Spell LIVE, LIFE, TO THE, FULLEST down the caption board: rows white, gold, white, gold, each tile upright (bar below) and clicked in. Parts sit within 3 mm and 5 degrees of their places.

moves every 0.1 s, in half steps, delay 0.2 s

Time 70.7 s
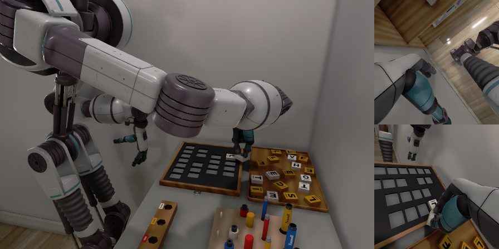C522 R553623486497600492444505583005t521539654i525575655m509555579e497545390 L426653541427563527438422513119t521514652i530370654m506370654e345598569

R469498503495436510500e523486564
R475502503495450508500e522480551
R482504503497464508500e516484537
R490502502498478505500
R496504500499490503500
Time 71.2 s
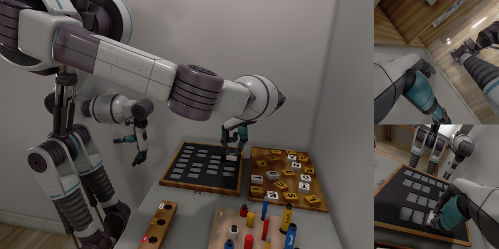C522 R544623487495599488407500537005t521539654i525575655m509555579e504542406 L426653541427563527438422513119t521514652i530370654m506370654e345598569

R496512501
R498512501
R500504500
hold
hold
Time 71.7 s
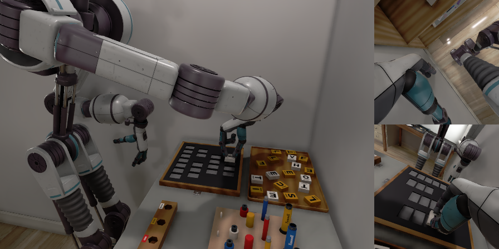C522 R543624487494599487405499530005t521539654i525575655m509555579e505542409 L426653541427563527438422513119t521514652i530370654m506370654e345598569

hold
R501502497500498500500
R502504495500496500500
R500508496
R499510498
R500512500
R500514500
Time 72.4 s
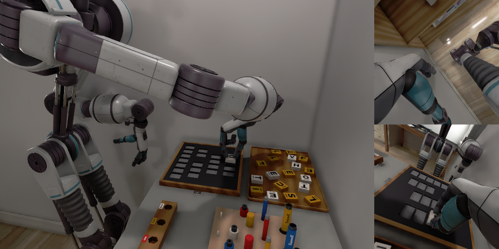C522 R544625486495599487404499529005t521539654i525575655m509555579e505542409 L426653541427563527438422513119t521514652i530370654m506370654e345598569

R500514500
R500512500
R500514500
R500518500
R500526500
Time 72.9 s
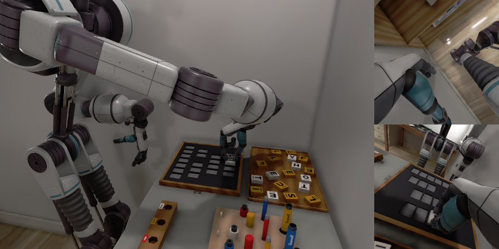C522 R544628486494599487404499529005t521539653i525575655m509555579e504544410 L426653541427563527438422513119t521514652i530370654m506370654e345598569

R500530500
R499532498
hold
R501522497e501504502
R501512497
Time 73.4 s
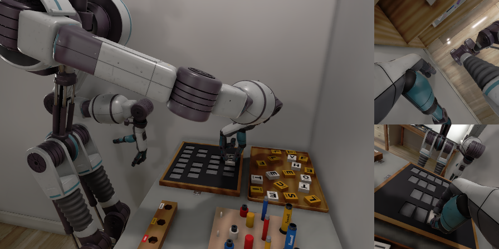C522 R543629486495599487404499529005t521539654i525575655m509555579e504545411 L426653541427563527438422513119t521514652i530370654m506370654e345598569

R502506499
R502500499
R500498500
hold
hold
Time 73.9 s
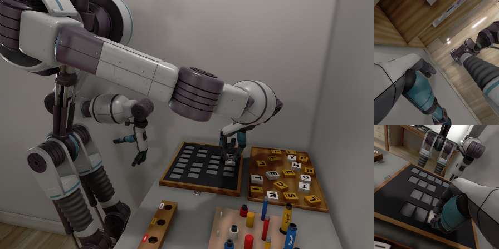C522 R544629486495599486404499529005t521540653i525575655m509555579e505544410 L426653541427563527438422513119t521514652i530370654m506370654e345598569

hold
R500500500t502517495m500501499
Rt502512496i501488496m500500502
Rt501503498i499497498m500499508
Rt501501500i499500500m500500510
R500492500t501497500i499504499m500500510
R502484499500502500500t501495501i499506500
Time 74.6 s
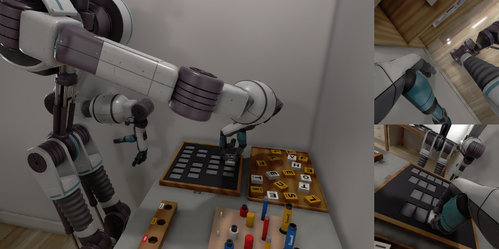C522 R544629486495599486404499529006t521539653i524576655m509554584e505544411 L427653541427563527438422513119t521514652i530370654m506370654e345598569

R513480501499510498500t500495500m500499504
R531484503501522497500t500498500i500502500
R557488508502540495500e503492501
R579492510502556493500e501494504
R598494514503568490500e502500506
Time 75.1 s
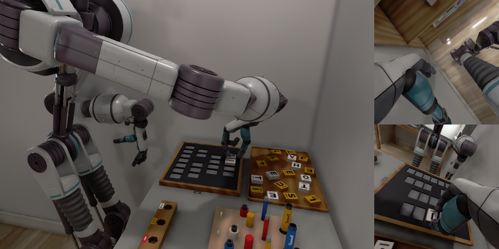C522 R548624487495599487408500540012t521535653i523581655m509554593e505543410 L426653541427563527438422513119t521514652i530370654m506370654e345598569

R609500516505578490500e500504506
R615500515505582490500e501504508
R618498516505582490500e502502510
R616502517505582492500e502504510
R613502516505582492500e502502512
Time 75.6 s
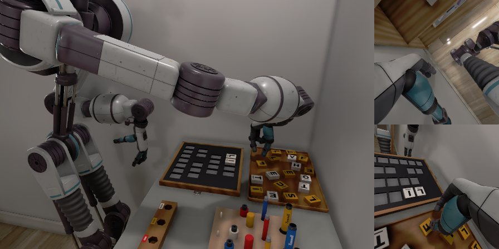C522 R576623491495600492454504589012t521535653i523581655m509554593e506542413 L427653541427563527438422513119t521514652i530370654m506370654e345598569

R606500514503578492500e502498516
R596502514503568492500e502498523
R577510511504554494500e502502523
R557514510502542495500e502504521
R539518506502528495500
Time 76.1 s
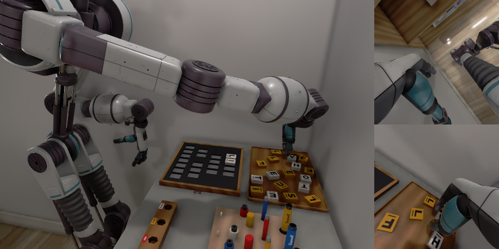C522 R604624495496600499521502598012t521535653i523581655m509554593e507542420 L426653541427563527438422513119t521514652i530370654m506370654e345598569

R523518504500516496500
R509516501
hold
hold
hold
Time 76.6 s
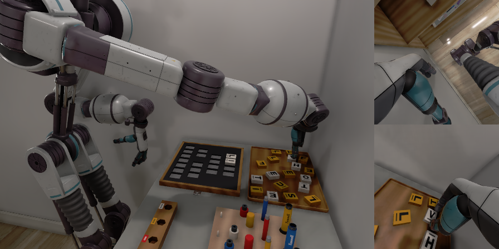C522 R611627496497600500538501592012t521535653i523581655m509554593e507543426 L426653541427563527438422513119t521514652i530370654m506370654e345598569

hold
hold
R497506508500502500500
R494510513
R494514511
R498512505
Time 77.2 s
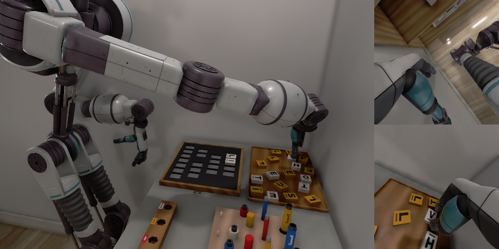C522 R611628497498600500539501592012t521535653i523581655m509554593e507544426 L427653541427563527438422513119t521514652i530370654m506370654e345598569

R499512503
R501508502
R500504500
hold
Rt500502500
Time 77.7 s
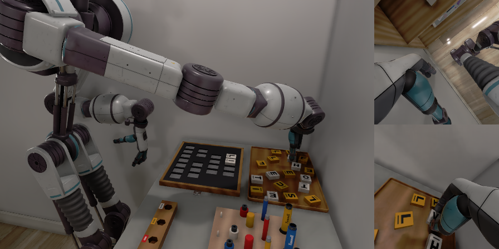C522 R610631499498600500539501592012t521535653i524581655m509554593e507545428 L426653541427563527438422513119t521514652i530370654m506370654e345598569

R500502500t500506500i500496500
Ri500493500
Rt500506500i501490500
Rt500506500i501495500
Rt500503499
Rt501509497i501492497m500500497
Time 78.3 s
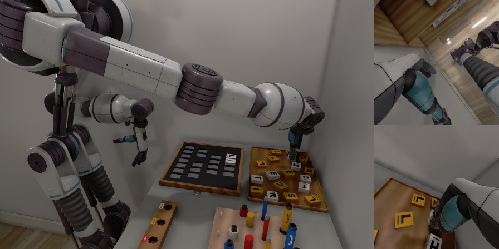C522 R610631499498600500539501592005t521539654i524576655m509554593e507545428 L426653541427563527438422513119t521514652i530370654m506370654e345598569

Rt501515495i502486495m500499496
Rt502517494i503483494m500499496
Rm500500496
Rt502517495m500500496
Rm500500496
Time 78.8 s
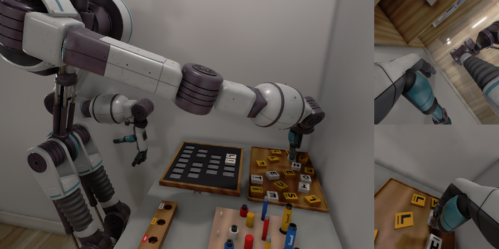C522 R610631499498600500539501592005t521540653i524576655m509553589e507545427 L426653541427563527438422513119t521514652i530370654m506370654e345598569

Rm500500496
hold
R500496500m500500496
R500488500
R500476500
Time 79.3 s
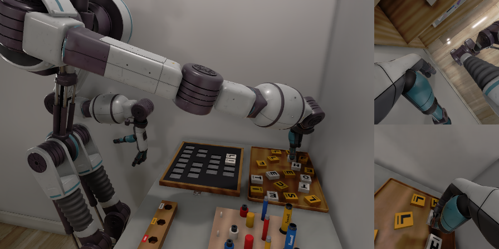C522 R610631499498600500539501592005t521540653i524576655m509554583e507545427 L426653541427563527438422513119t521514652i530370654m506370654e345598569

R497468499m500501498
R485470495500508500500
R470478490500520500500e495474414
R455486483502528499500m500501499e491462394
R443490481502534499500
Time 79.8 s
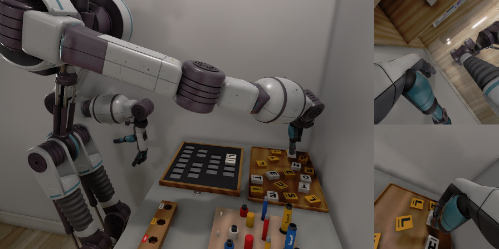C522 R608624498498600500543501590005t521540653i525576655m509555579e507542421 L427653541427563527438422513119t521514652i530370654m506370654e345598569

R437496482503536501500
R438496483503536501500e483462423
R440500483503536501500e477490430
R438502483503536503500e468520435
R436500480503540501500e461548438
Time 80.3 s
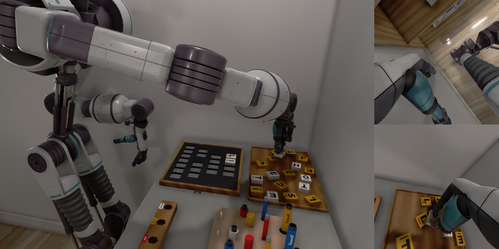C522 R593622493500600501569500572006t521540653i525576655m509555579e504530395 L426653541427563527438422513119t521514652i530370654m506370654e345598569

R428498474501548502500e444582438
R416502471501554502500e437594443
R403500467500562500500e442576450
R394498464500570500500e449560462
R392502465501570502500e456554476
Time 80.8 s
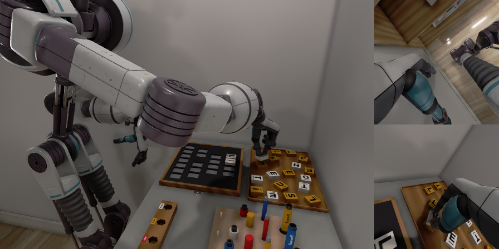C522 R573622487500600503593499536006t521540653i525576655m509555579e491545378 L426653541427563527438422513119t521514652i530370654m506370654e345598569

R400504468501564502500e465548488
R417506474501554502500e476542499
R434512480499542503500e482536505
R456514485497528503500e490524508
R471516492498518505500
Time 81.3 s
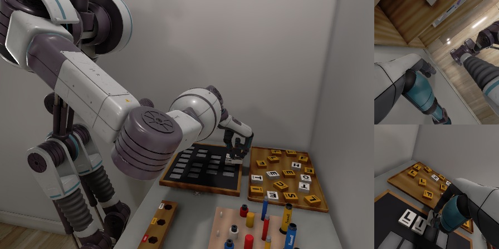C522 R547622478503600506598498480006t521540653i525576655m509555579e479559371 L426653541427563527438422513119t521514652i530370654m506370654e345598569

R486516497
R496518500
R500514500498500501500
hold
hold
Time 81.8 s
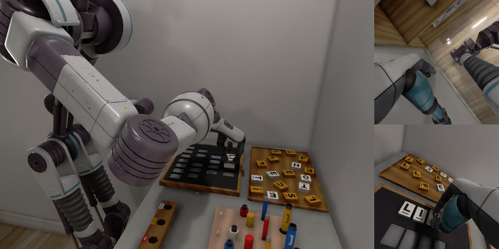C522 R542626477502600505595500469006t521540653i525576655m509555579e477564372 L426653541427563527438422513119t521514652i530370654m506370654e345598569

hold
R500502500
R499504498
R499506498
R500508500
R500510500
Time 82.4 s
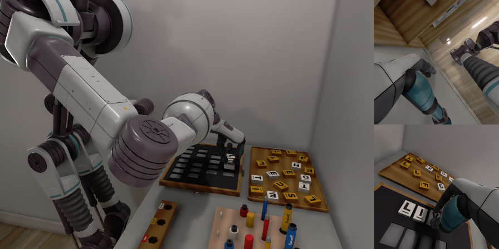C522 R542627476502600505595500469006t521540653i525576655m509555579e477565372 L426653541427563527438422513119t521514652i530370654m506370654e345598569

R500512500
R500514500
R500516500
R500524500
R500528500e499508503
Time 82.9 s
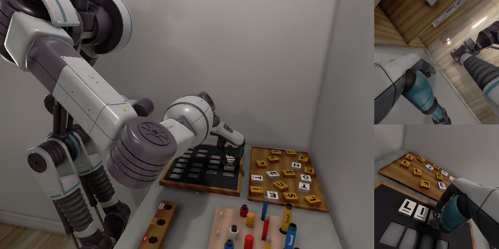C522 R542629476502600505595500469005t520540653i525576655m509555579e476566372 L426653541427563527438422513119t521514652i530370654m506370654e345598569

R500530500e499506503
hold
R500520500
R497510499
R498504501
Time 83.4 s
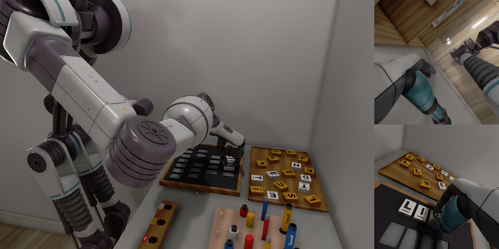C522 R542629477502600505595499469006t520540653i524576655m509555579e476565372 L426653541427563527438422513119t521514652i530370654m506370654e345598569

R500498500
R500496500
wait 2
R498498501i502484495
Rt502512496i501489496m500500503
R500500500t501503499i499497499m500500507
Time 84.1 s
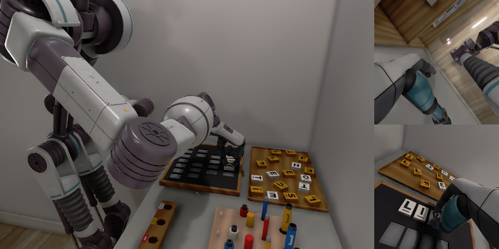C522 R542629476502600505595500469005t520540653i525576655m509555579e476566372 L427653541427563527438422513119t521514652i530370654m506370654e345598569

R500498500t501500500i499500500m500499513
R498490501t502496500i499505500
R502484499t501494500i499506500
R513482495500496500500t500496500m500500502
R527482492500490500500i500502500e508474486
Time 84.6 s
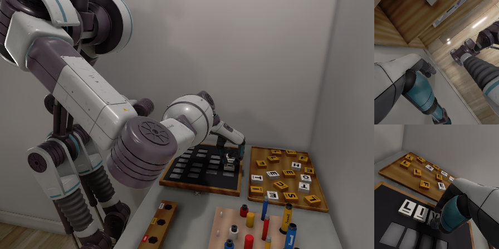C522 R542627477502600505595500469008t522538653i523578655m509554591e476565372 L427653541427563527438422513119t521514652i530370654m506370654e345598569

R547486484503480501500e507464478
R568492476503472501500e504462473
R586496469503466501500e503460473
R597498467504462500500e504460477
R595498468506464498500e506462483
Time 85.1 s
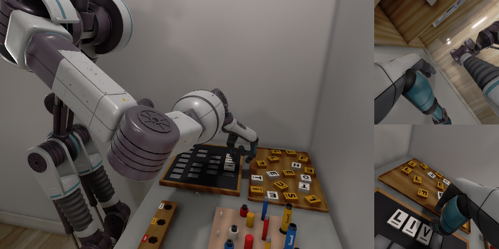C522 R554624473500600506599501485013t521535653i523582655m509554592e478558368 L426653541427563527438422513119t521514652i530370654m506370654e345598569

R583504472506468498500e509470490
R569506478504474499500
R551510482504480499500
R532516488504486499500
R519516493502492499500
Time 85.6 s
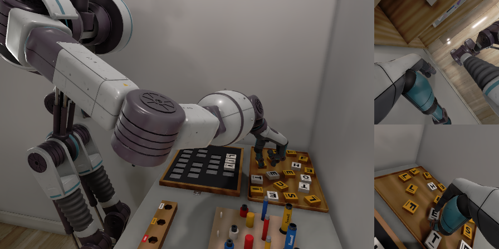C522 R576625466498600508599501515013t521535653i523582655m509554592e481549365 L427653541427563527438422513119t521514652i530370654m506370654e345598569

R509512496
hold
hold
hold
R502506506
R506512510
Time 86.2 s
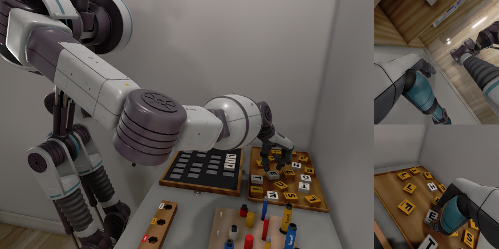C522 R579627464498600509598501520013t521535653i523582655m509554592e482549366 L426653541427563527438422513119t521514652i530370654m506370654e345598569

R505516509
R504514505
R501512502
R498510501
R499508498
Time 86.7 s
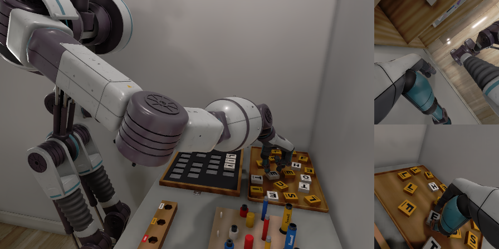C522 R581630466498600509598501520013t521535653i523582655m509554592e482551368 L427653541427563527438422513119t521514652i530370654m506370654e345598569

R500504500
hold
Rt500502500i500498500
Rt500505500i500495500
Rt500509500i501491500
Rt500505500i501494500
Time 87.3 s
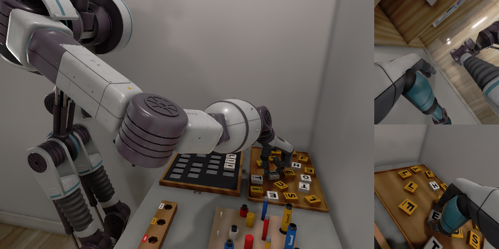C522 R580631466498600509598500520012t521535653i523581655m509554592e482551369 L426653541427563527438422513119t521514652i530370654m506370654e345598569

Ri501493500
Rt500504499i500495499
Rt501510497i501489496m500500497
R499504498500500500500t502517495i503484494m500499496
Rt502518495i503483494m500500496
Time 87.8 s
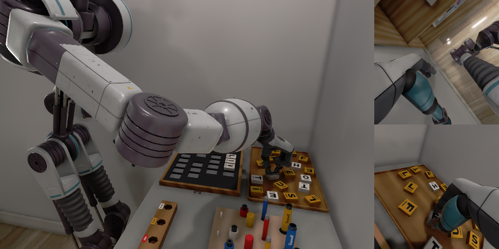C522 R581631466498600509598500520005t521539654i524575656m509554592e482551369 L426653541427563527438422513119t521514652i530370654m506370654e345598569

Rt502518494m500500496
Rm500500496
Rm500500496
hold
R500502500m500500496
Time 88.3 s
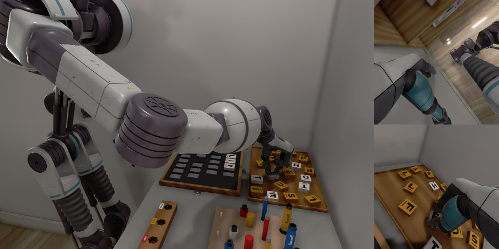C522 R580631466498600509598500520005t521539653i524575655m509554586e482551368 L426653541427563527438422513119t521514652i530370654m506370654e345598569

R500496500
R500486500m500500496e503488497
R500474500e504482494
R498468501500502500500m500501498e502482493
R486472501500506500500e496492489
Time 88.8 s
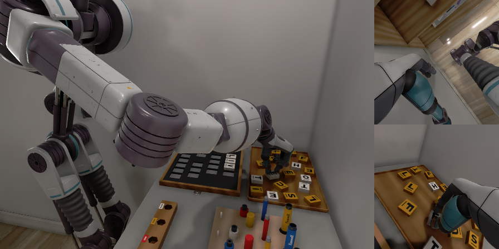C522 R580630466498600509598500520005t521539653i524575655m509554581e482551368 L426653541427563527438422513119t521514652i530370654m506370654e345598569

R470476501502510499500e487500484
R444488500502518499500e476512477
R425490499502526499500e469520476
R406496500502532499500e463532478
R396498502502536499500e462536480
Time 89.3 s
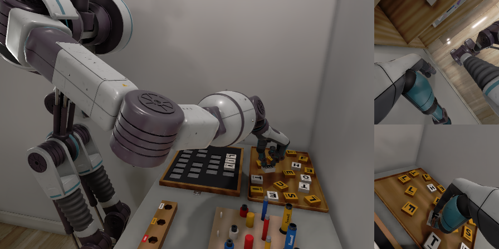C522 R574623466500599510599499511005t521539653i524575655m509555579e480549364 L427653541427563527438422513119t521514652i530370654m506370654e345598569

R396500504503536501500e465538488
R408502501503532501500e472534494
R427506500501526502500e478530500
R444510500501520502500e486524503
R464512501501514502500
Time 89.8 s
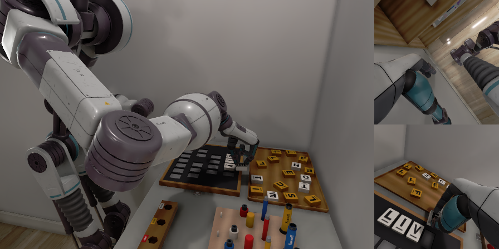C522 R548622466504599513598498481005t521539653i524575655m509555579e470558359 L426653541427563527438422513119t521514652i530370654m506370654e345598569

R479514502
R492514501498502501500
R496514500
R498510501
hold
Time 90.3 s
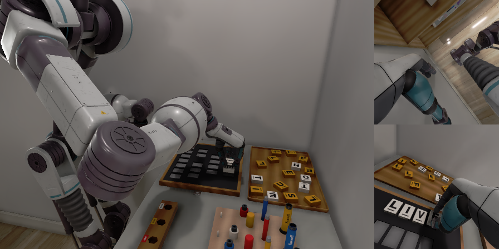C522 R540625466506599513595499470005t521539653i524575655m509555579e467563359 L426653541427563527438422513119t521514652i530370654m506370654e345598569

hold
hold
R500504500
R500506500
R500508500
R502508499
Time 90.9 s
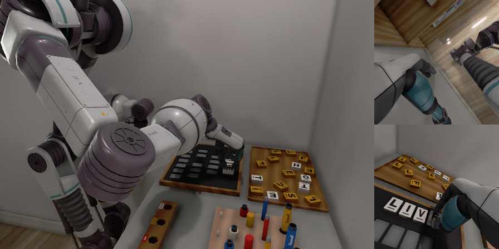C522 R539626466505599513595499470005t521539653i524575655m509555579e467564360 L426653541427563527438422513119t521514652i530370654m506370654e345598569

R500510500
R500512500
R500514500
R500518500
R500524500
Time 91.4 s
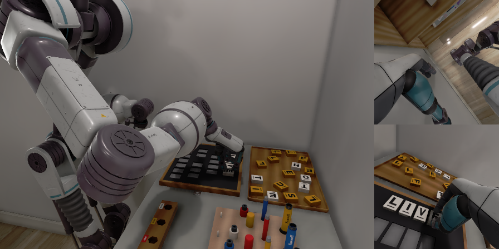C522 R540629466505599513595499470005t521539653i524575655m509555579e466565360 L426653541427563527438422513119t521514652i530370654m506370654e345598569

R500530500e499508503
R500532500e499506503
R500528500
R500520500
R500512500
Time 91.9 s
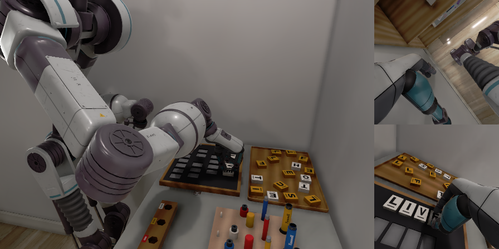C522 R540629466506599513595498470006t520539653i524575655m509555579e466565360 L426653541427563527438422513119t521514652i530370654m506370654e345598569

R500504500
R500498500
hold
hold
hold
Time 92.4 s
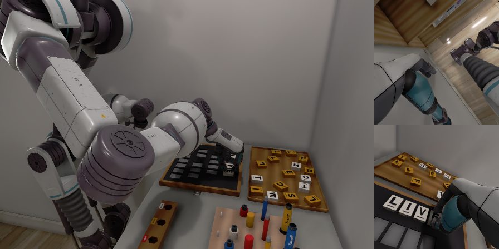C522 R540629466505599513595499470006t520539653i524575655m509555579e466565360 L426653541427563527438422513119t521514652i530370654m506370654e345598569

Rm500501500
R500500500t502513497i501488496m500500502
Rt501504499i500498498m500499509
R500498500t501501500i499501500m500499508
R500492500t501497500i499505500m499500510
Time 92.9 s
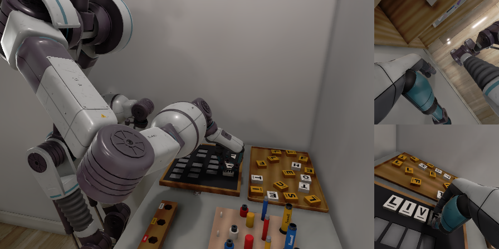C522 R540629466505599513595499470006t520539653i524575655m509555580e466565360 L427653541427563527438422513119t521514652i530370654m506370654e345598569

R502484499t501495500i499507500
R512482491500498500500i500505500m500499504
R527482481498492501500i500502500m500500502e505474485
R551486465498486501500t501500500e507462478
R570490454498482501500t500501500e503458473
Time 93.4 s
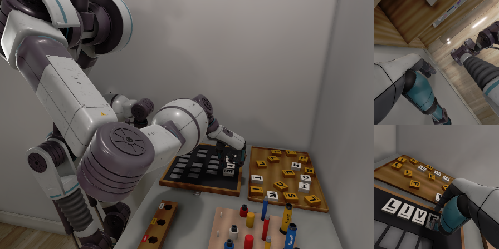C522 R541626465505599513596499471013t521534653i523582655m509554592e466564359 L426653541427563527438422513119t521514652i530370654m506370654e345598569

R587496443498476501500e501456474
R599496434498472501500e504452477
R605500429500472500500e508454482
R606500431500472500500e513458490
R606500431500472500500e521460498
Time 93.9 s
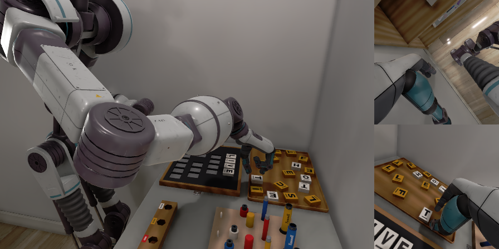C522 R563624451502599511600499492012t521535653i523582655m508554593e468552354 L427653541427563527438422513119t521514652i530370654m506370654e345598569

R604498432499472498500e526462507
R596502437499474498500e529470514
R585502443499478498500e531476520
R570508454500482500500
R553510466500486500500
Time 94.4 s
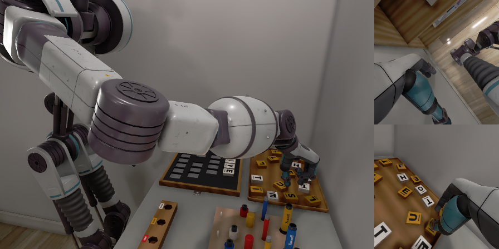C522 R590624433498600510599500517012t521535653i523582655m508554593e475541355 L427653541427563527438422513119t521514652i530370654m506370654e345598569

R534516478499492498500
R518518486499496498500
R506514493
hold
R500500500
